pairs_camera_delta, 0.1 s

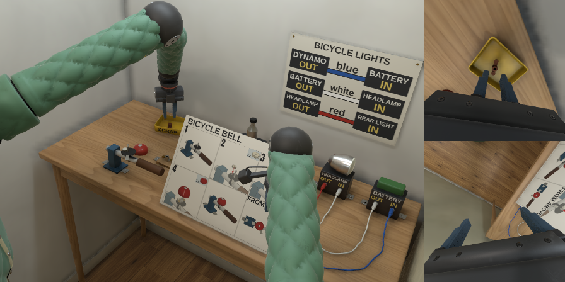R 148 189 939, -4 84 55, -19 -54 82, 110. L -173 -108 1707, -4 84 54, 97 -9 21, 26. Base. Camera 917, 4 -84 -55

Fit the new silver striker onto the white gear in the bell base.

R: position x=+0 y=+0 z=-1 rotation rx=+0.1 ry=+0.0 rz=+0.0 | L: position x=+2 y=-12 z=-30 rotation rx=-0.1 ry=-2.4 rz=-2.4 | base forward=+0 left=+0 turn_left=+0.0
